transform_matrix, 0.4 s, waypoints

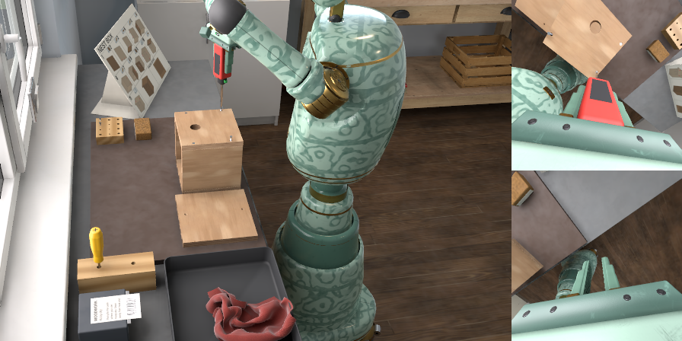R 424 -341 287, 2 2 -100, 0 -100 -2, 20. L 367 -5 360, 1 1 -100, 76 -65 0, 42. Base. Camera 33 1634 1215, 10 -80 -59, -98 -17 6
right matrix: 1.000 -0.001 0.025 0.424 -0.001 -1.000 0.016 -0.341 0.025 -0.016 -1.000 0.287; gripper: 0.020
left matrix: 0.649 0.761 0.006 0.367 0.761 -0.649 0.008 -0.005 0.010 -0.001 -1.000 0.360; gripper: 0.042
base: 0.000 0.000 0.000

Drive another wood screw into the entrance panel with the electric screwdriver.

right matrix: 1.000 -0.001 0.024 0.425 -0.001 -1.000 0.016 -0.341 0.024 -0.016 -1.000 0.287
left matrix: 0.648 0.762 0.001 0.369 0.762 -0.648 0.001 -0.005 0.001 0.000 -1.000 0.348; gripper: 0.032
